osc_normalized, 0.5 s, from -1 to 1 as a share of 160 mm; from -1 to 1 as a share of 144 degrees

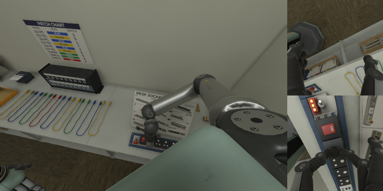R 317 -206 79, 3 -6 -100, 64 -77 7, 15, tips 0 -18 144, 23 78 145, 0 14 146, -23 87 141. L 401 383 210, -1 -1 -100, 96 26 -1, 126, tips 0 76 145, 23 -74 147, 0 -74 147, -23 -74 147. Base. Head -30 50. Camera 121 -37 838, 56 -32 -77, -50 -87 0

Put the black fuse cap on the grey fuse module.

[-0.002, -0.001, -0.025, 0.000, 0.000, 0.000, 0.99, 0.000, 0.000, 0.000, 0.000, 0.000, 0.000, 0.000, 0.000, 0.000, 0.000, 0.000, 0.000, 0.000, 0.000, 0.000, 0.000, 0.000, 0.000, -1.00, 0.000, 0.000, 0.000, 0.000, 0.000, 0.000, 0.000, 0.000, 0.000, 0.000, 0.000, 0.000, 0.000, 0.000, 0.000, 0.000, 0.000]
